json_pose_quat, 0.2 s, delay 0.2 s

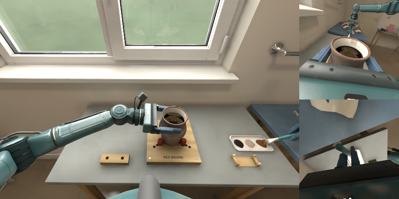R 409 -575 78, 1 9 -100, -99 17 0, 11. L 434 -97 150, -1 -99 -12, -100 1 0, 93. Base. Head 0 40. Camera 115 0 518, 77 0 -64, 0 -100 0
{"right": {"position": [0.409, -0.575, 0.078], "rotation": [0.035, -0.644, 0.763, 0.031], "gripper": 0.011}, "left": {"position": [0.434, -0.097, 0.150], "rotation": [0.472, 0.527, -0.531, 0.467], "gripper": 0.093}, "base": [0.000, 0.000, 0.000], "head": [-0.001, 0.698]}

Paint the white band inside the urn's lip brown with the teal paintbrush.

{"right": {"position": [0.409, -0.576, 0.073], "gripper": 0.000}, "left": {"position": [0.433, -0.098, 0.150], "rotation": [0.472, 0.528, -0.530, 0.467], "gripper": 0.083}, "head": [-0.003, 0.697]}
